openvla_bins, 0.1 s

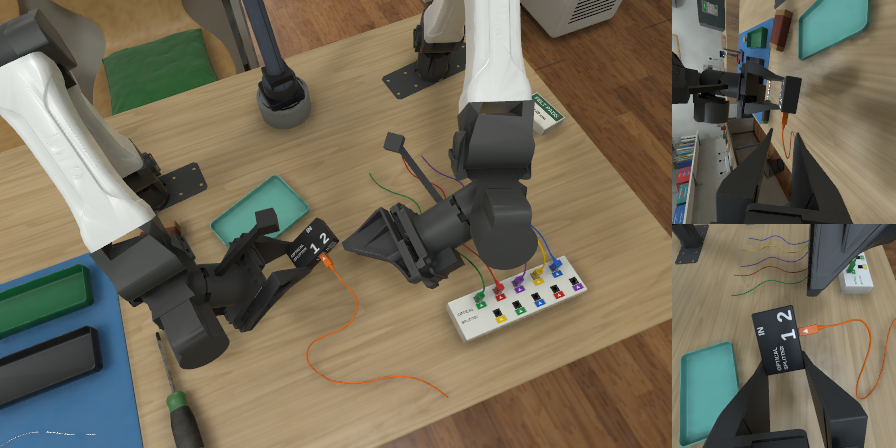R -55 49 642, 67 2 74, 53 69 -49, 44. L 27 28 602, -77 52 36, 54 22 81, 28. Camera 687, -7 -45 -89

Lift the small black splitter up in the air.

128 127 127 128 129 126 117 128 128 128 128 128 128 96
